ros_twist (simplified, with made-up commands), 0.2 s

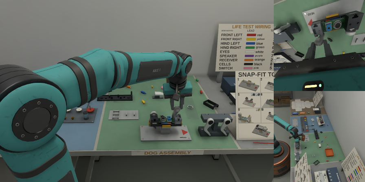R 557 -205 127, 23 -5 -97, -28 95 -12, 27. Camera -208 -238 616, 84 24 -48, 27 -96 0

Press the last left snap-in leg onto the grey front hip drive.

twist: {linear: {x: -0.003, y: 0.000, z: -0.005}, angular: {x: 0.00, y: 0.00, z: 0.00}}
gripper: {position: 0.021}
